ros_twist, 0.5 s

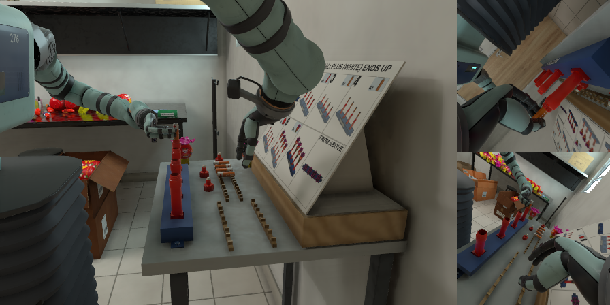R 520 -70 932, -24 1 -97, 4 100 0, 30, tips 13 18 105, 18 60 105, 4 61 105. L 387 244 917, 89 -45 -5, 45 89 3, 11, tips 12 -27 105, 17 -50 106, 3 -50 105. Base. Camera 405 -629 1107, 14 95 -28, 99 -15 0

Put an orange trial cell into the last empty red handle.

right_twist: {linear: {x: 0.000, y: 0.000, z: 0.000}, angular: {x: 0.00, y: 0.00, z: 0.00}}
right_gripper: {position: 0.030}
right_thumb: {thumb_x: 0.000, thumb_y: 0.000, thumb_z: 0.000}
right_index: {index_x: 0.000, index_y: 0.000, index_z: 0.000}
right_middle: {middle_x: 0.000, middle_y: 0.000, middle_z: 0.000}
left_twist: {linear: {x: -0.002, y: 0.000, z: -0.010}, angular: {x: 0.01, y: 0.00, z: 0.00}}
left_gripper: {position: 0.000}
left_thumb: {thumb_x: 0.000, thumb_y: 0.004, thumb_z: 0.001}
left_index: {index_x: 0.000, index_y: 0.000, index_z: 0.000}
left_middle: {middle_x: 0.000, middle_y: 0.000, middle_z: 0.000}
cmd_vel: {linear: {x: 0.000, y: 0.000}, angular: {z: 0.000}}
